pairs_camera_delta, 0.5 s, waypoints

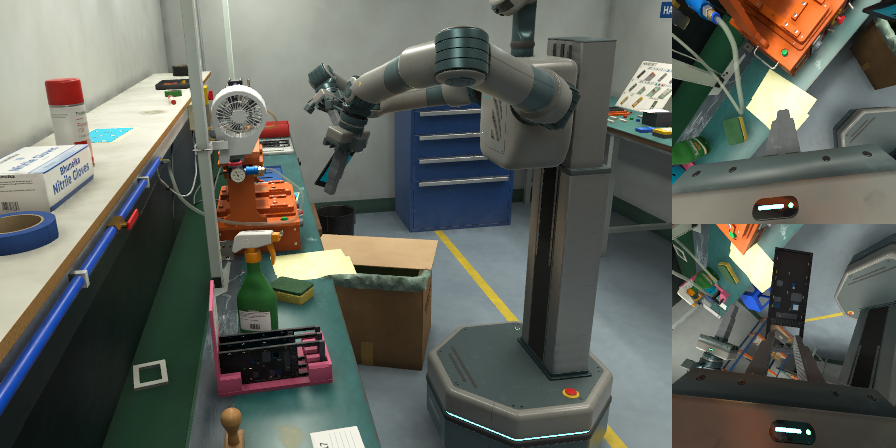R 41 -250 1782, 33 81 -48, 69 14 71, 35. L -14 -91 1552, -30 87 39, 57 -17 80, 0. Base. Camera 632, -3 -94 -33

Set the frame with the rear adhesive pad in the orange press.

R: position x=+3 y=+25 z=+8 rotation rx=+13.0 ry=-16.4 rz=+12.2 grip=+7 | L: position x=-27 y=+27 z=+15 rotation rx=+8.6 ry=-41.1 rz=-4.7
